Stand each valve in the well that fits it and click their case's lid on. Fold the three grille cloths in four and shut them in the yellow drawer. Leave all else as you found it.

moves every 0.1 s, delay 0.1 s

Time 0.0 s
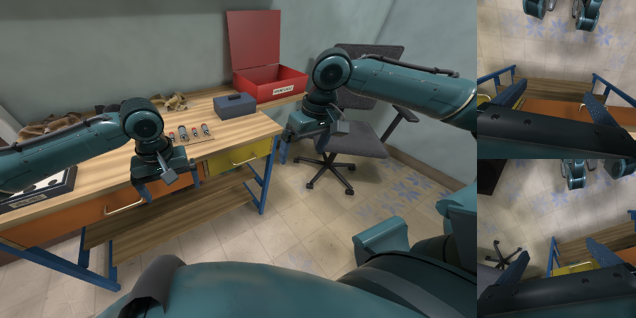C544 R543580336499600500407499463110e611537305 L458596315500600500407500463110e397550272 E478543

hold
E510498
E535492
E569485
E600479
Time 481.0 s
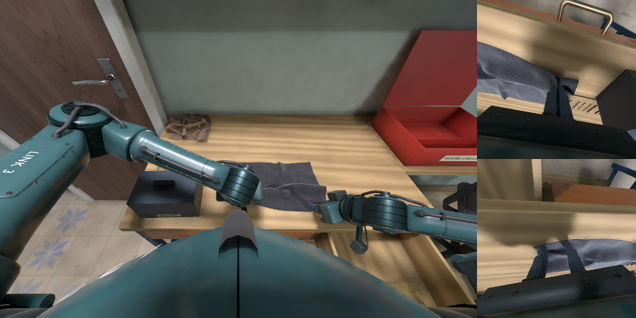C549 R566628311484585550405500470033e634550249 L502618313500590543400500499002e431550309 E500549

R500503500 L500500500
hold
hold
R500503500499500500496
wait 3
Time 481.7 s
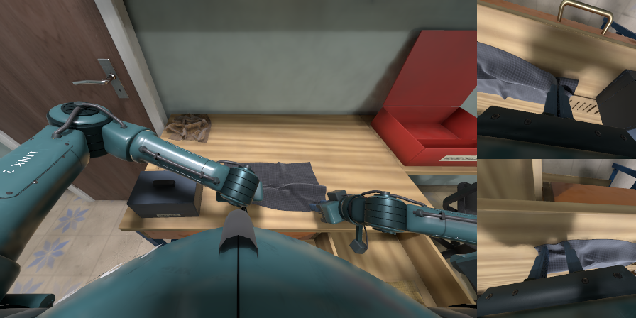C549 R566628311485585550405501470030e634551250 L502618313500591543400500499002e431550309 E500549

R500503500500500501495
hold
hold
hold
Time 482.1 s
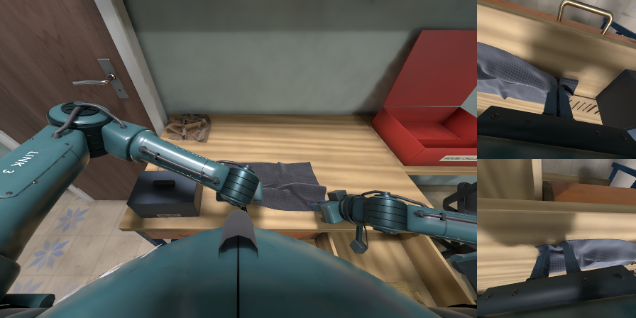C549 R566628311484585550405500470025e634550249 L502618313500591543400500499002e431550309 E500549

R500503499499500500496
hold
hold
hold
R500503499499500500496
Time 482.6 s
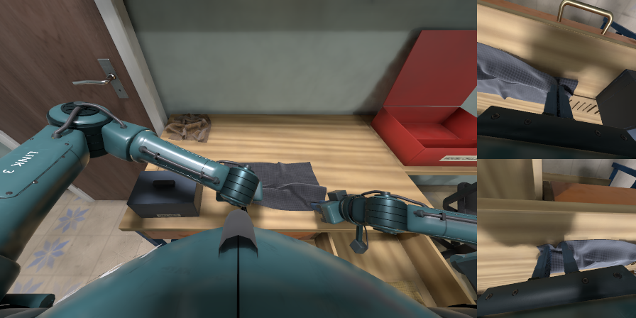C549 R566628311484585550405500470021e634550249 L502618313500591543400500499002e431550309 E500549

hold
hold
hold
R500503499500500500495
hold
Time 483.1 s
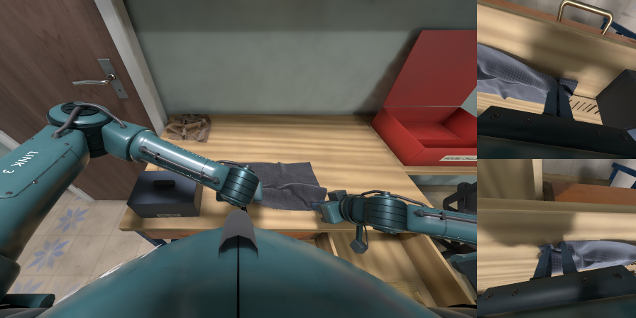C549 R566628311484585550405500470013e634550249 L502618313500591543400500499002e431550309 E500549

hold
hold
R500503499499500501496
hold
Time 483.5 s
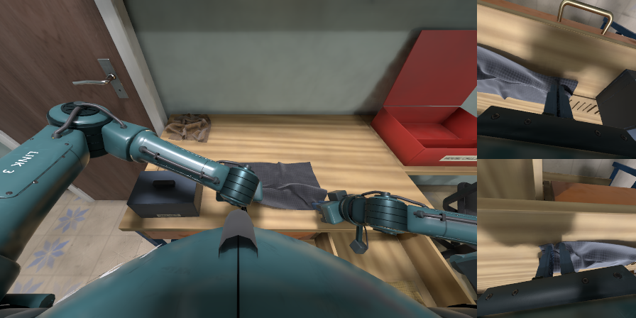C549 R566628311484585551405500470008e634550249 L502618313500591543400500499002e431550309 E500549

R500503499499500500500
hold
R500503499499500500497
hold
R500503499499500500504
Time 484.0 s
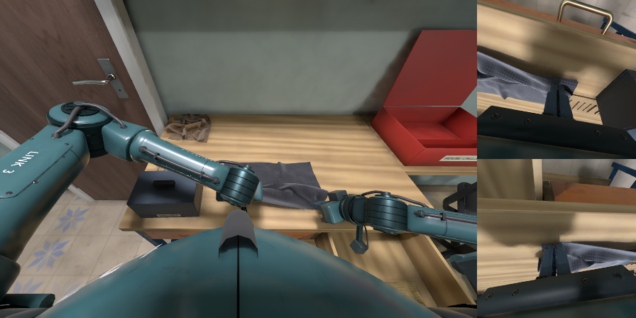C549 R566628311484585550405500470003e634550249 L502618313500591543400500499002e431550309 E500549

hold
R500503500499500500495
hold
hold
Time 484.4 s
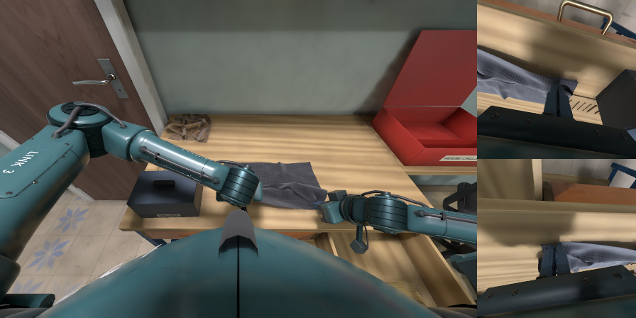C549 R566628311484585550405500470003e634550249 L502618313500591543400500499002e431550309 E500549

R500503499
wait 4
R500502499 L500500500
R500501499499501499500 L500499499499500500500
R500498499497502499500 L500497498497500500500
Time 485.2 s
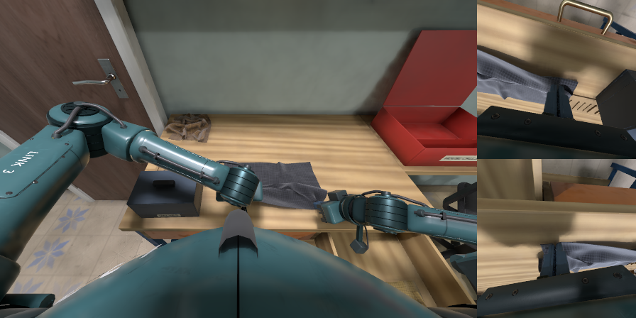C549 R566628311484585550405500470002e634550249 L502618313500591542400500499002e431550309 E500549

R500493499495503499500 L500494497496500500500
R499488499494504499500 L500492496495500500500
R499485499494505498500 L500491494494500500500
R500484499493505498500 L501490493493500500500
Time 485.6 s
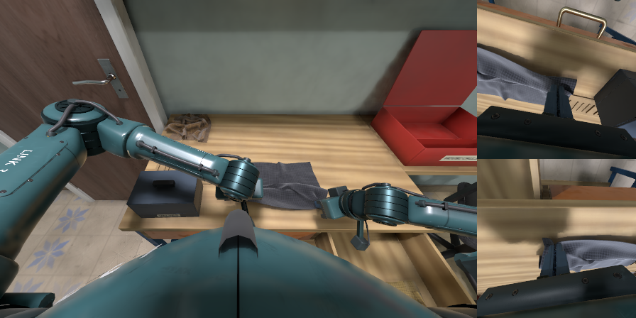C549 R566623310489589544403499476002e633550251 L502615311500594535400500499002e430548309 E500549

R500484498492506498500 L501490492493500500500
R500484496492506498500 L500491491494500500500
R500484494492505498500 L500492490494500500500
R500485492492505498500 L500492490494500500500
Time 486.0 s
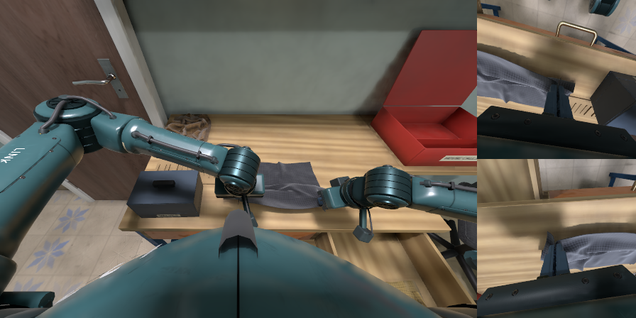C549 R566616309494594533401500484002e633549254 L502610308500597526400500499002e429547309 E500549

R501485491492505499500 L500492490494500500500
R501486489491505499500 L500492489494500500500
R501486488491505499500 L501492489494501500500
R501487488492505499500 L501492489495501500500
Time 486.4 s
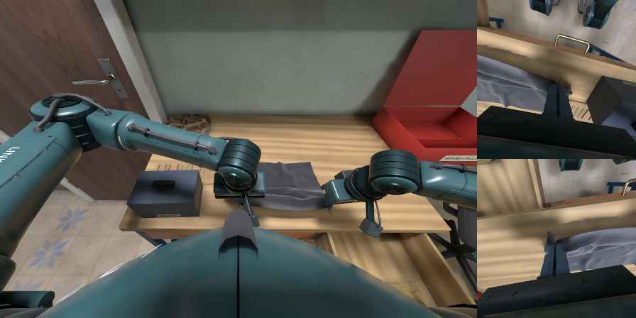C549 R566609304498598521400499492002e632548256 L502607303500598517400500499002e429546309 E500549

R501487489492505499500 L500493490495500500500
R501489490493504499500 L500494492495500500500
R501492492495503499500 L500496494496500501500
R500495495497502500500 L500497496
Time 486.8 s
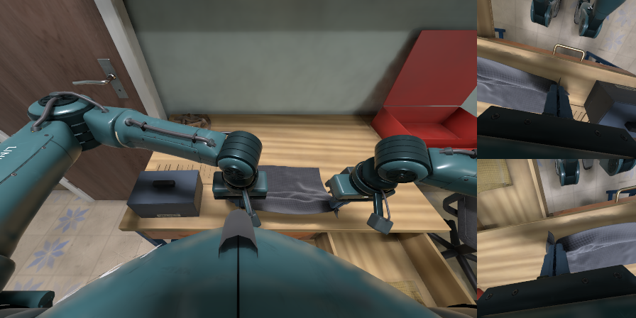C549 R566605300500599512400500498002e632547258 L502604299500599511400500500002e429546309 E500549

R500497498498502500500
hold
hold
hold
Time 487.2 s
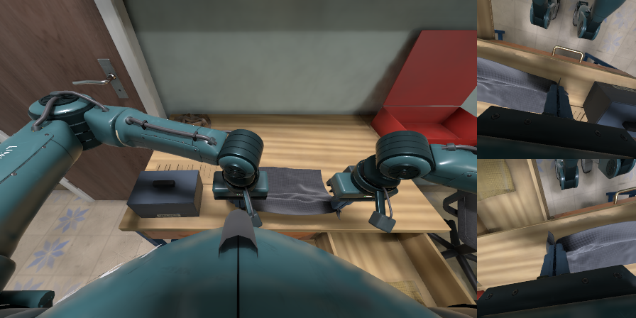C549 R566604299500600510400500500002e632546258 L502604299500599510400500499002e429545309 E500549

hold
R500499500 L500499499499500500500
R500497499499500500500 L500497499
R501493498497500500500e500494502 L500492498498500500500e497494501
R501488497496500500500 L500488497496500500500e497492501
R502483495494500500500 L500483495494500500500e499493500
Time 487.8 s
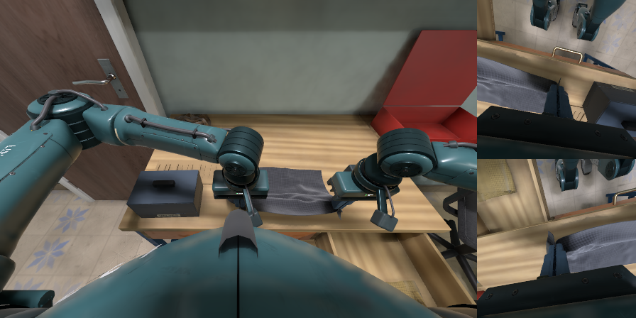C549 R566602299500600507400500499002e632545259 L502601298500600508400500499002e429543309 E500549

R502479494493500500500 L500479495493500500500e499492500
R502477495492500499500 L500477494492500500500
R502477494492500499500 L500476493491500500500
R502475494492500500500 L500475493492500500500
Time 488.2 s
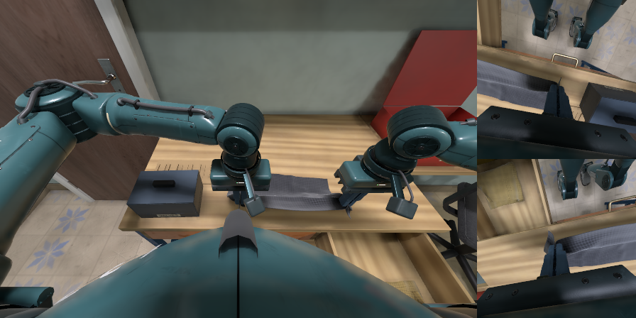C549 R567592296500600497400500499002e631542261 L502592296500600497400500499002e428540309 E500549

R501475493493500500500 L499476493493500500500
R501476493494500499500 L499476493494500500500
R502477493494500499500 L499476493495500500500
R501477492495500500500 L500476492496500500500
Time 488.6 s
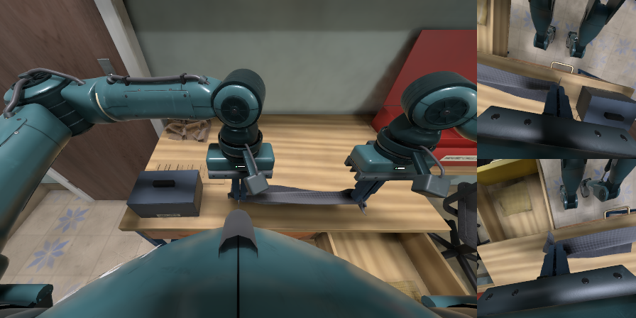C549 R567581293500599487400500499002e631540263 L502581293500599487400500499002e428536309 E500549

R501477492496500500500 L500477492496501501500
R501477492497501499500 L499477492496501501500
R501477492497501499500 L499476492496500500500
R501477492496500500500 L499477491497500500500
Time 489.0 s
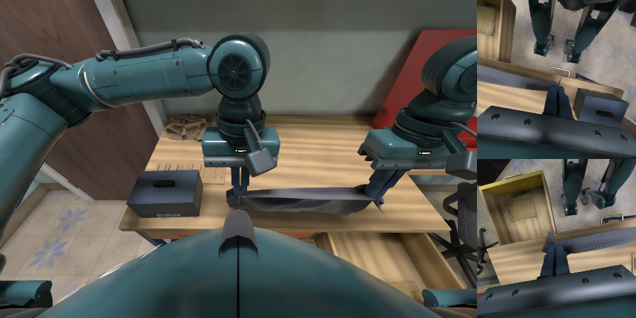C549 R567571290500598482400500500002e630537264 L502571289500598481400500499002e429532309 E500549

R502478492496500500500 L499478491497500500500
R502482493497500499500 L499483492497500501500e502488499
R501488493497500499500 L499488493497500501500e499485498
R501499494 L499498494e498489498
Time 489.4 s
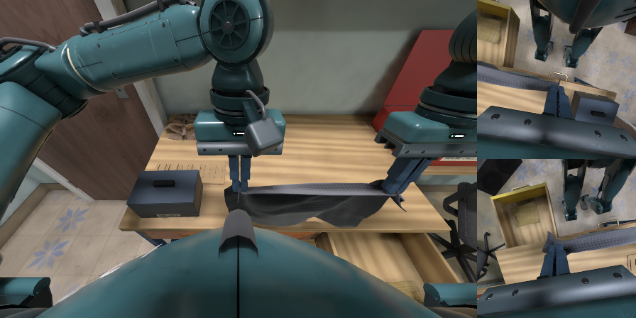C549 R568562286500597477400499499002e630535266 L502562286500597477400500499002e430526309 E500549

R501508495 L499507496499501500500e497497499
R501512497 L499512497e497502500
R501512498 L499513498
R501510499 L499510499
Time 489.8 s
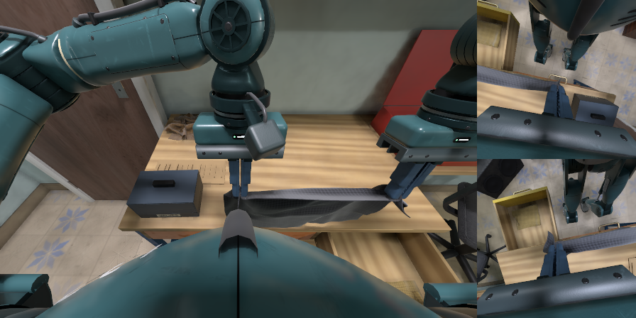C549 R568565284499597476400499500002e630536264 L502565284501597476400501500002e429526309 E500549

R501506499 L499506499500500501500
L499503500
hold
hold
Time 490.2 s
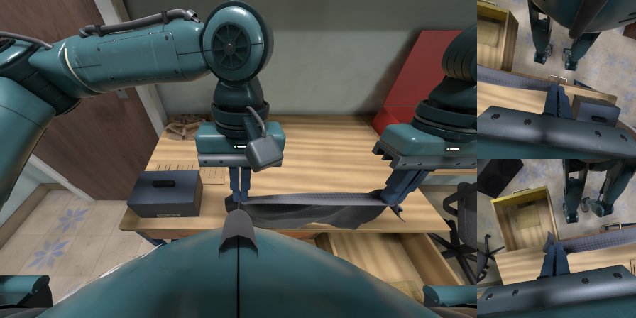C549 R568567284500597476400499499002e631536263 L502567284500597475400500499002e429527309 E500549

hold
hold
hold
hold
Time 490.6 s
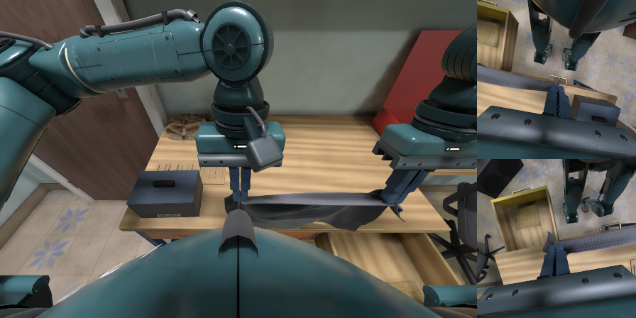C549 R568567284500597476400499499002e631536263 L502567284500597475400500499002e429527309 E500549

hold
hold
hold
hold
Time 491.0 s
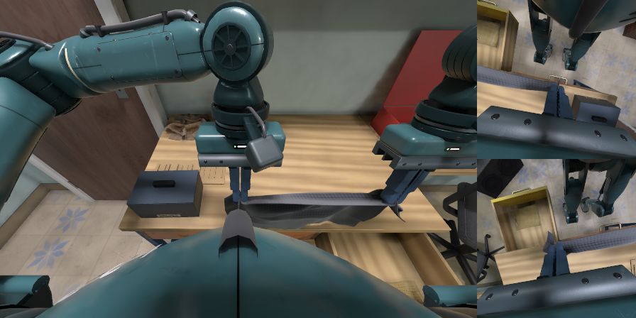C549 R568567284500597476400499499002e631536263 L502567284500597475400500499002e429527309 E500549

hold
hold
hold
hold
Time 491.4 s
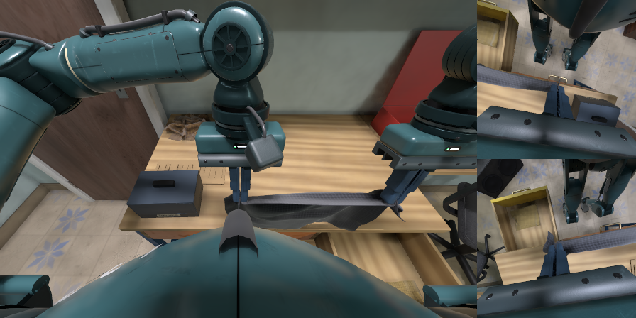C549 R568567284500597476400499499002e631536263 L502567284500597475400500499002e429527309 E500549

hold
hold
hold
hold
hold
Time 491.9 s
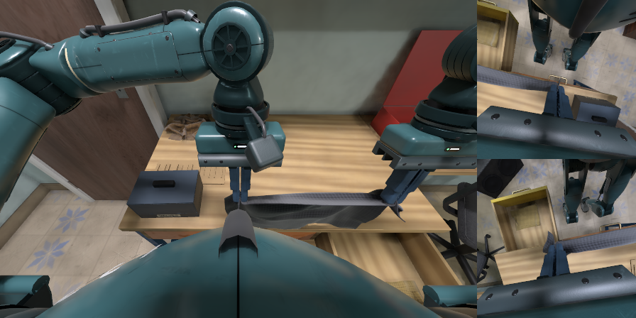C549 R568567284500597476400499499002e631536263 L502567284500597475400500499002e429527309 E500549

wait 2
R501502502 L499502502
R501502504 L499502504
R501503507 L499503507
R501505511 L499505511501500500500
R501507517502500500500 L499507517502500500500
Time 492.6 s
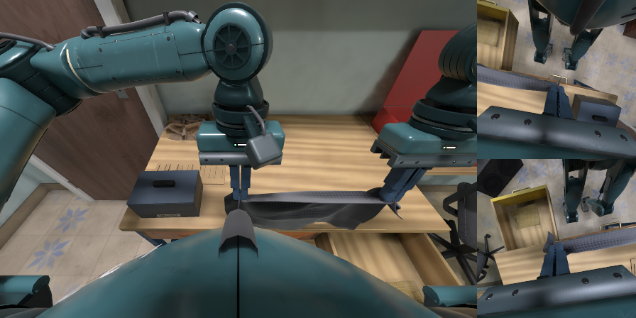C549 R568568286500597476400499500002e630537265 L502568286501597476400500499002e428528309 E500549

R501508521 L499507521502500501500
R501508522502500499500 L499508523502500501500
R502509523503500499500 L499509523503500501500
R501510523503500499500 L499511523503500500500
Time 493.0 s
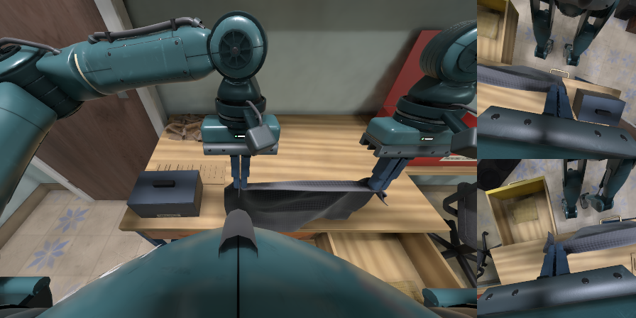C549 R568571295500598478400499500002e628538268 L502571294501598478400500499002e428529309 E500549

R501511522503500500500 L499512522503500500500
R501513522503500500500 L499513522503500501500
R501514521503500499500 L499513522503500501500
R501514521503500499500 L499514522503500501500
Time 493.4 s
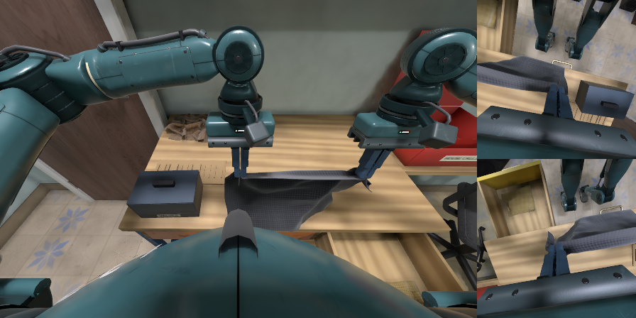C549 R568575304499598482400499500002e627541272 L502575303500598482400500499002e428532309 E500549

R501514521503500499500e497501506 L498515522503500500500
R501515521503500500500 L498515521503501500500
R501514521504500500500 L498514521503501501500
R501515521 L499514521503500501500
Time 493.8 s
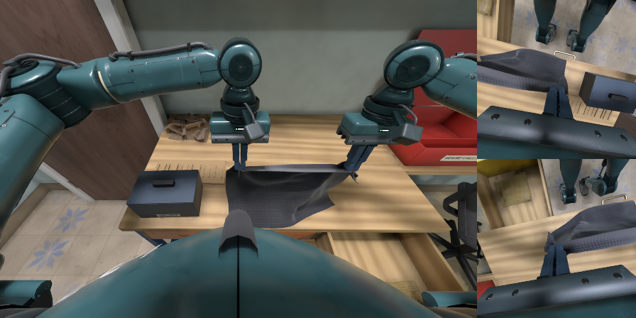C549 R568581313499599485400499499002e625541274 L502581312501599486400501499002e428534309 E500549

R501515521503500499500 L499515521503500500500
R501515521504500499500 L498515522504500500500
R501514521504500499500 L498514522504500501500e501500500
R501514522504500500500 L499514521504500501500
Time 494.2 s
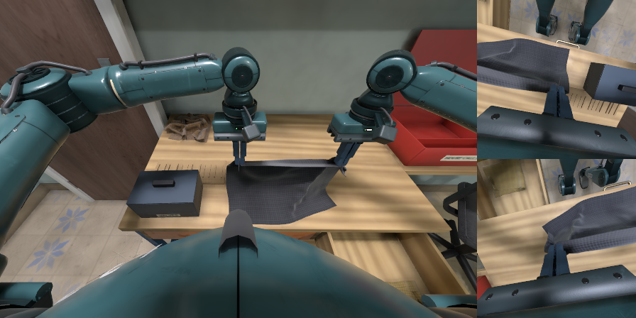C549 R568586321500599490400500499002e623544278 L502586321501599490400501499002e429536309 E500549

R501514522504500500500 L499514522504500501500
R501514521504500499500 L499514522504500500500
R501515521504500499500e495501506 L499515521504500500500
R501515521504500499500 L498515521504500501500
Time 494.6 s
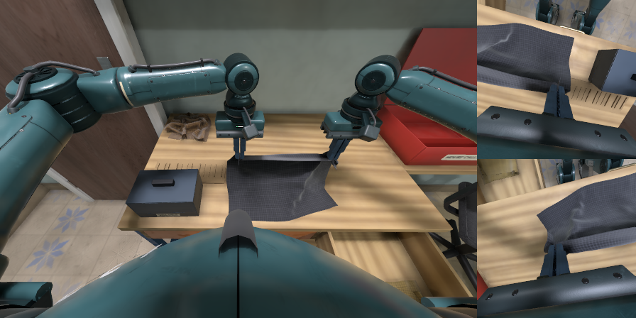C549 R566590332500600495400499499002e619544283 L501590332501600495400501499002e429536311 E500549

R501515521504500500500 L498515522504500501500
R501515521504500500500 L499515522504500500500
R502514522504500499500 L499514522504500500500
R501514522504500499500 L498514522504501501500
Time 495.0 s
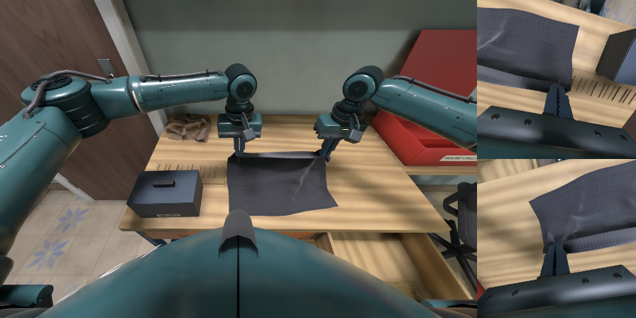C549 R568598339499600500400499499002e617548284 L502598339501600500400501499002e433540310 E500549

R501513522505500500500 L498513522504501501500
R501512522504500499500 L499512522504500500500
R501511523504500499500 L499511523504500500500
R501510523504500499500 L498510524504500501500
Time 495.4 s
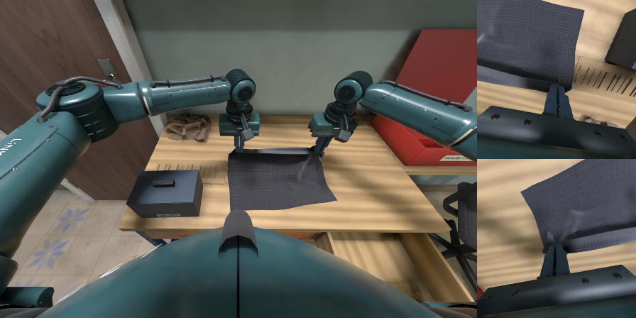C549 R568603349500600505400500499002e613550287 L502602348501600505400501499002e436542310 E500549

R501509523504500500500 L498510524504500501500
R501509524504500500500 L498509524504500501500
R501508524 L498509524504500500500
R501508523503500499500 L499508523503500500500
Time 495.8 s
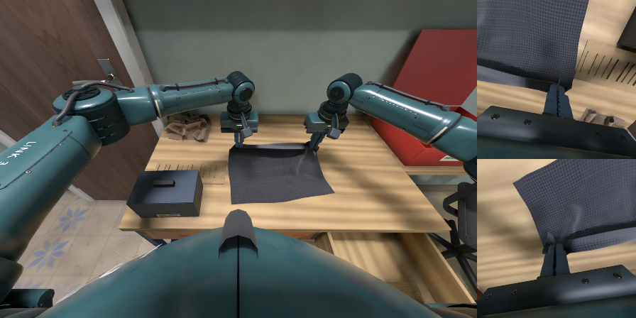C549 R568606359499600510400499499002e609552292 L502606358500600510400500499002e440544311 E500549

R501507522504500499500 L499508522503500501500
R501506518 L499507519503500501500
R501505514502500500500 L498506515503500501500
R501503509502500500500 L498504510
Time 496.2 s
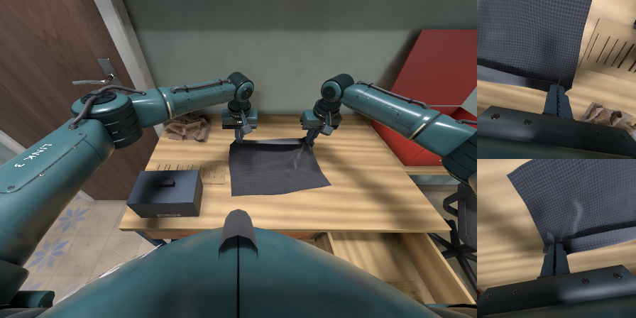C549 R568609367499599513400500499002e604553295 L502609367500599513400500499002e445546310 E500549

R501502505 L499502505
L499501502
hold
hold
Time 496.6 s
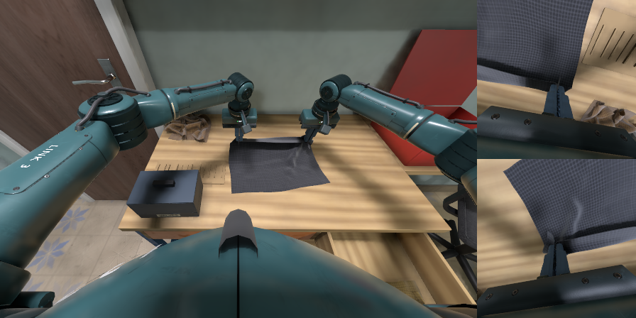C549 R568610369499599515400499499002e604553295 L502610369500599515400500499002e446546310 E500549

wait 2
R501499498 L499500498
R501499496501500499500 L499499495501500500500
R502498494e508495495 L500498491e491495500
R502497491501500500500 L500497488502499500500
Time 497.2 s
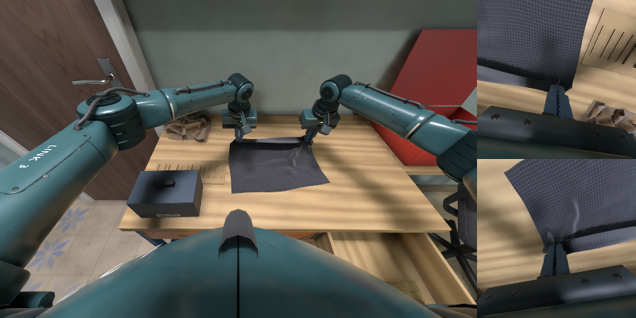C549 R568610368500599515400500499002e605553294 L502609367500599516400500499002e444546310 E500549

R503496489502499500500 L500497485
R503497487502499500500 L500497484502499501500
R503497487502499500500 L501497483502499501500
R503498488502499500500 L501498483502499501500
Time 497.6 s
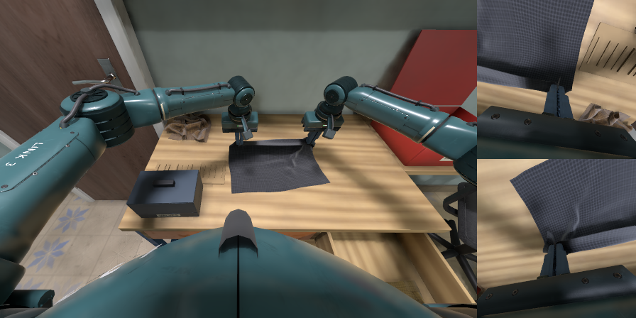C549 R569608363499598518400499497002e610552290 L503608361500598519400500498002e439544310 E500549

R503499488503499500500 L500499483502499500500
R504501488504499500500 L500501483502498500500
R504502488504498500500 L501502483502498501500
R504503488504498499500 L501504482503498501500e496497500
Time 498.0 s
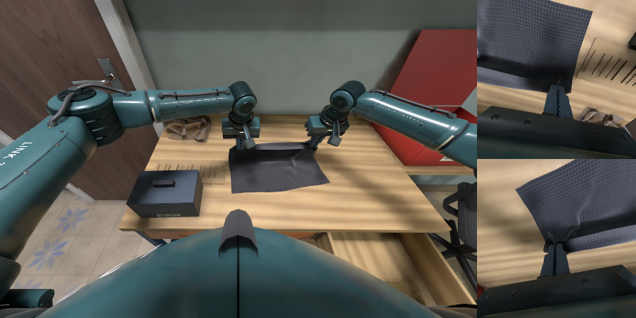C549 R570608358498597523400499495002e616552285 L503608353500598522400501495002e436544310 E500549

R503504488504498500500 L500504483503499501500
R503504487504498500500 L500504483503499501500
R504503488504498500500 L501504483503498501500
R504504488504498500500 L501504483503498501500
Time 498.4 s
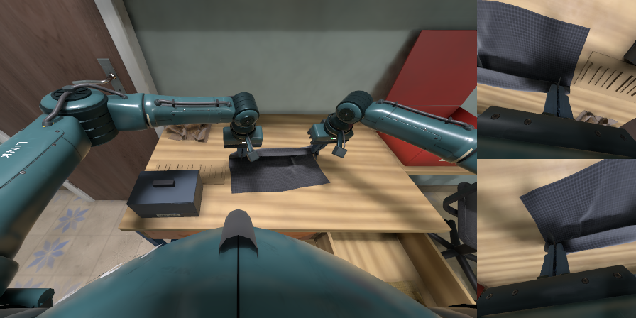C549 R571609353497596529400499491002e620552279 L504609346499596526400501494002e434544310 E500549

R503505488505499500500 L501505483503498501500
R503505488505499500500 L500506483503499501500
R503506489504498500500 L500506484503499501500
R503506490504498500500 L500507484503499501500
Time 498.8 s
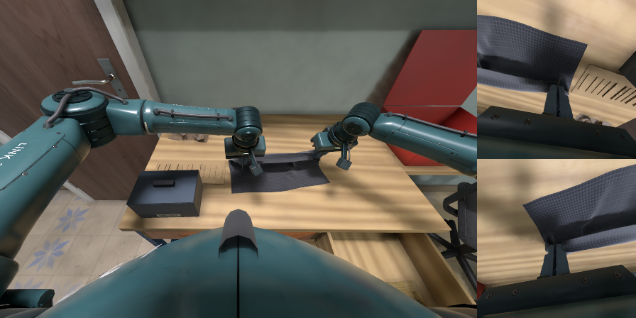C549 R571611348495593535401499489002e624553273 L505611339498595531400501492002e433545310 E500549

R503507490504499500500 L500508484504499501500
R503507489503499500500 L500508484504499501500
R503507490503498500500 L500507485503499501500
R503506492503499500500 L500506488503499501500e505499501
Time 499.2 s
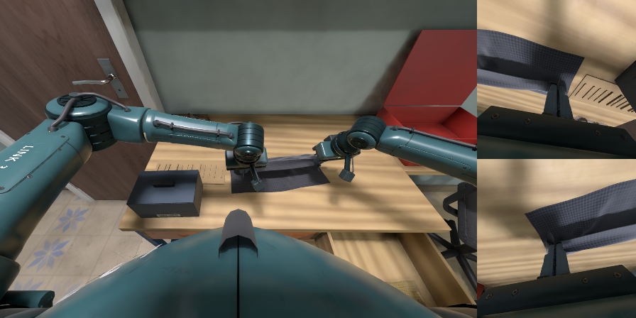C549 R572614344493592540401499486002e627553268 L506614332497593536400501490002e434547310 E500549

R502504493503499500500 L500505490e505498501
R502503496 L499503493501500501500e502501500
R502502498
L498502499500499501500
